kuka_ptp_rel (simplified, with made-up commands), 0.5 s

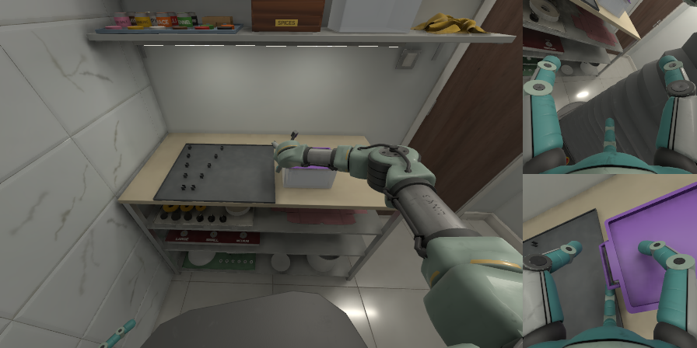R joints 81 27 -103 71 49 -62 -118, 766 -222 132, 77 -15 -62, -59 -53 -61, 90, tips 0 -53 147, 46 27 146, -46 26 147. L joints -58 25 30 137 -90 67 -118, 182 218 112, 52 -79 -32, -9 -43 90, 142, tips 0 82 147, 71 -41 147, -71 -41 147. Torso joints 459. Base. Camera 107 -13 642, 73 -12 -67, -17 -99 0

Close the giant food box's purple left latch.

R: PTP_REL {A1 2.43, A2 0.86, A3 0.52, A4 2.10, A5 3.02, A6 -2.24, A7 -0.95}
R: GRIP(89.6)
